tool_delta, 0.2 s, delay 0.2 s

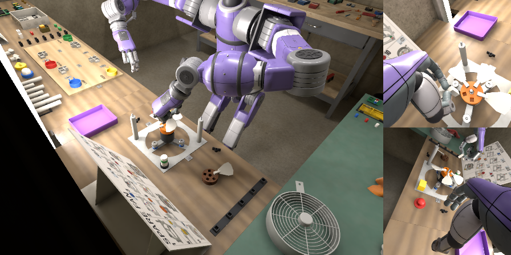R -233 533 926, 0 100 0, 47 0 -88, 70, tips 15 4 125, 24 89 125, 6 89 125, -10 40 66. L -54 559 623, 18 95 27, 94 -25 25, 0, tips 18 -36 106, 20 -55 108, 7 -43 66, -10 -41 59. Base. Camera 727, 3 70 72, 100 -4 0

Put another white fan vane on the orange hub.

R500500500500500500501t500500500i500500500m500501500r500500499 L500477557495504508501t500497499i500502498m500500501r500500501 B500500500
